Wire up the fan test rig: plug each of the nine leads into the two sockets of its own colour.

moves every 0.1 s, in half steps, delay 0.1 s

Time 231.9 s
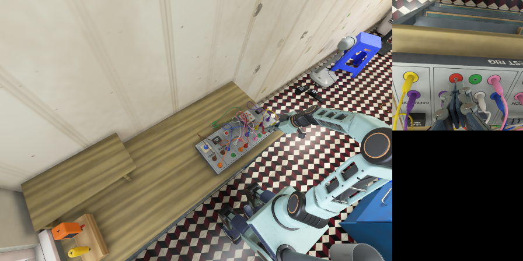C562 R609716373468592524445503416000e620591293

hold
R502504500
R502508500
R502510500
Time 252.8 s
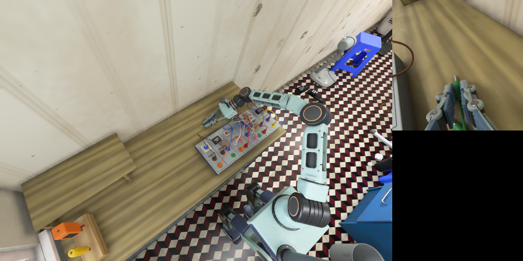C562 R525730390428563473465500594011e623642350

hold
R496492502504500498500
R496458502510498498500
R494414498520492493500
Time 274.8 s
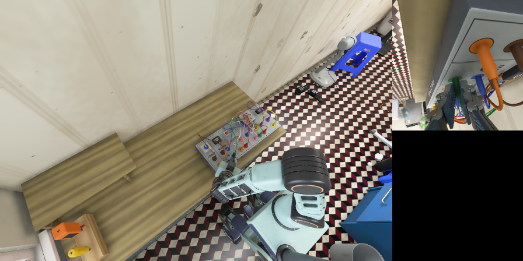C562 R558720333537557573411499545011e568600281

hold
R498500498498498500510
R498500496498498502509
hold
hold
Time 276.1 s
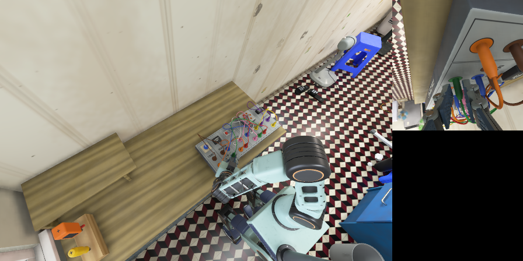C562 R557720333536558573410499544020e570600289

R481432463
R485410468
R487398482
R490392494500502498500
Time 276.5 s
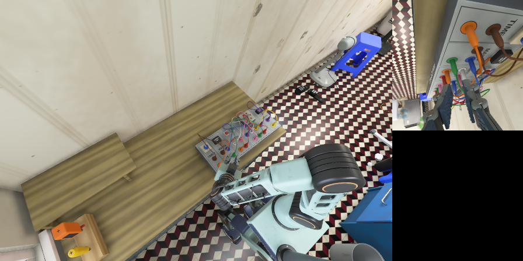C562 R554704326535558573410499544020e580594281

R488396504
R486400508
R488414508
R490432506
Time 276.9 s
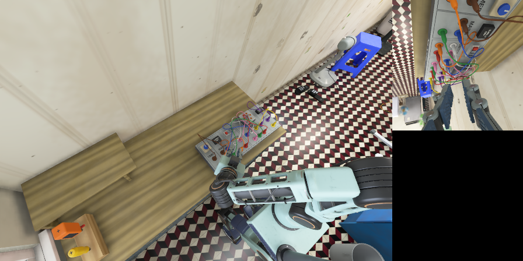C562 R551683326536559573410499544020e596588273

R492458504
hold
hold
hold
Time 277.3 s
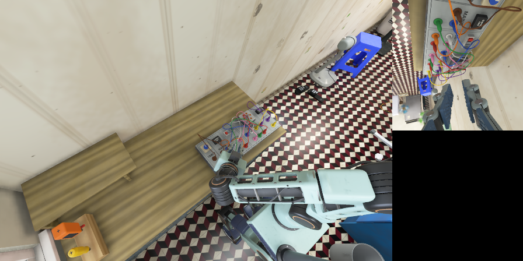C562 R550673327536558573410500545020e600587270

R500500500
R500500500500500500540
R500500500500500500540
R500500500500500500540
R500500500500500500540
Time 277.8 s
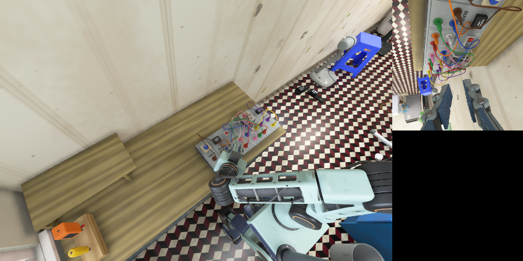C562 R550674327536558573410500545028e600588270

R500500500500500500536
hold
hold
hold
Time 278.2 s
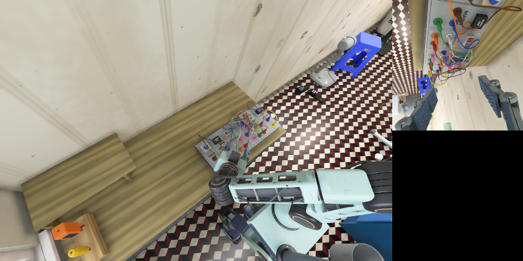C562 R550674327536558573410500545076e600588270

hold
hold
hold
hold
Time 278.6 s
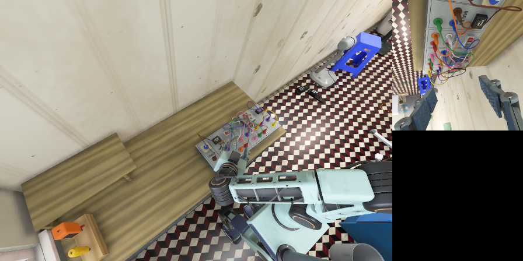C562 R550674327536558573410500545076e600588270

hold
hold
hold
hold
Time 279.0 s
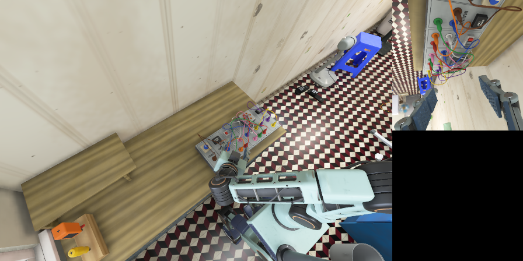C562 R550674327536558573410500545076e600588270

done
